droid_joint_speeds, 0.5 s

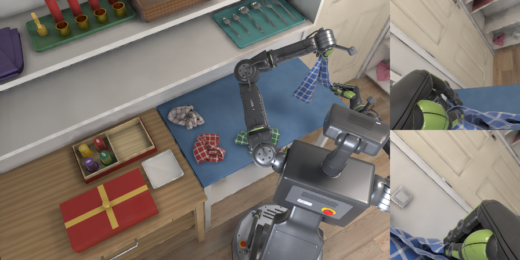R joints 50 31 -50 124 16 -52 128, 509 28 1089, 29 95 -14, 95 -30 0, 0, tips 14 40 126, 23 50 126, 4 50 126, -12 47 121, -28 49 109. L joints 122 34 -84 90 84 -87 51, 526 120 1216, 9 -1 -100, -99 12 -9, 0, tips 17 -48 123, 21 -63 125, 3 -48 126, -12 -51 121, -28 -53 110. Torso joints 375. Base. Camera -578 204 2206, 49 24 -84, 39 -92 -4

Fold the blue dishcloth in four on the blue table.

[0.08, 0.22, -0.12, -0.21, 0.38, 0.47, -0.24, 1.00, 0.000, 0.000, 0.000, 0.000, 0.000, 0.000, 0.000, 0.000, 0.000, 0.000, 0.000, 0.000, 0.000, 0.000, 0.000, 0.00, 0.00, 0.00, 0.00, 0.00, 0.00, 0.00, 1.00, 0.000, 0.000, 0.000, 0.000, 0.000, 0.000, 0.000, 0.000, 0.000, 0.000, 0.000, 0.000, 0.000, 0.000, 0.000, -0.001, 0.000, 0.000, 0.000]
